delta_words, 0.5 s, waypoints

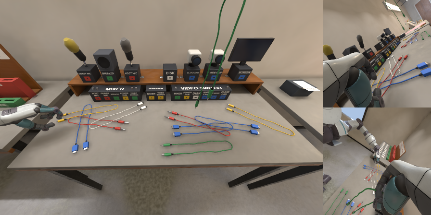R 164 -11 329, 0 100 0, -100 0 -2, 0, tips 24 49 132, 28 62 134, 9 56 78. L -505 418 324, 39 86 31, -68 50 -53, 14, tips 24 -34 133, 26 -82 136, 8 -54 93. Base. Head 0 45. Camera 486, 0 71 71, 100 0 0

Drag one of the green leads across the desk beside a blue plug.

R left 137 down 116 near 65 open 1t504519489i504483488m500500501 L close 1t500500500i500500500m500501500 B500500500
